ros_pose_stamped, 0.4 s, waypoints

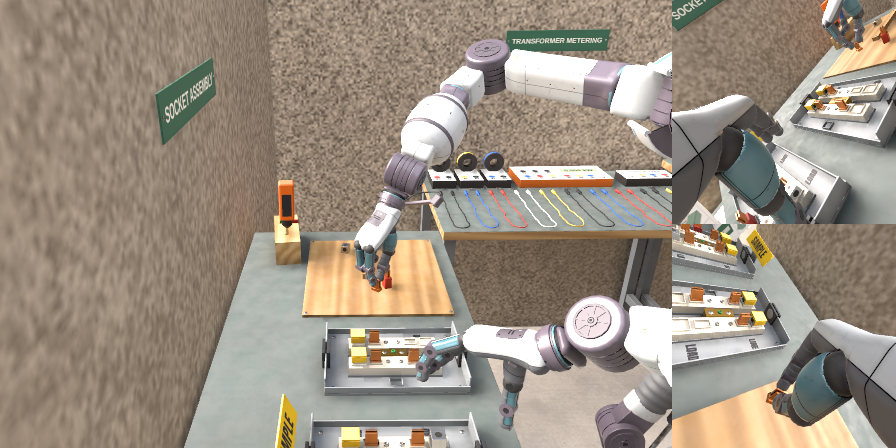R 713 -75 941, 0 -2 -100, 69 73 -1, 0, tips 21 44 153, 25 69 155, 9 55 80. L 557 345 971, 31 -4 -95, -84 45 -30, 119, tips 21 14 152, 30 -130 154, 6 -130 154. Base. Camera 698 1068 1592, 9 -91 -41, -100 -9 -1
right_pose: {position: {x: 0.7134, y: -0.0750, z: 0.9408}, orientation: {x: 0.370, y: 0.929, z: -0.008, w: 0.004}}
right_gripper: {position: 0.0000}
right_thumb: {thumb_x: 0.0214, thumb_y: 0.0439, thumb_z: 0.1526}
right_index: {index_x: 0.0248, index_y: 0.0694, index_z: 0.1550}
right_middle: {middle_x: 0.0086, middle_y: 0.0551, middle_z: 0.0797}
left_pose: {position: {x: 0.5568, y: 0.3453, z: 0.9708}, orientation: {x: -0.515, y: 0.842, z: -0.099, w: 0.126}}
left_gripper: {position: 0.1190}
left_thumb: {thumb_x: 0.0215, thumb_y: 0.0136, thumb_z: 0.1519}
left_index: {index_x: 0.0299, index_y: -0.1296, index_z: 0.1536}
left_middle: {middle_x: 0.0058, middle_y: -0.1302, middle_z: 0.1545}
base: {forward: 0.0000, left: 0.0000, turn_left: 0.000}

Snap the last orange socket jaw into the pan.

right_pose: {position: {x: 0.6658, y: 0.0282, z: 0.9411}, orientation: {x: 0.123, y: 0.992, z: -0.008, w: 0.000}}
right_gripper: {position: 0.0002}
right_thumb: {thumb_x: 0.0223, thumb_y: 0.0492, thumb_z: 0.1512}
right_index: {index_x: 0.0255, index_y: 0.0642, index_z: 0.1534}
right_middle: {middle_x: 0.0086, middle_y: 0.0551, middle_z: 0.0795}
left_pose: {position: {x: 0.5568, y: 0.3453, z: 0.9709}, orientation: {x: -0.515, y: 0.842, z: -0.099, w: 0.126}}
left_middle: {middle_x: 0.0058, middle_y: -0.1301, middle_z: 0.1545}
base: {forward: 0.0001, left: -0.0001, turn_left: 0.000}
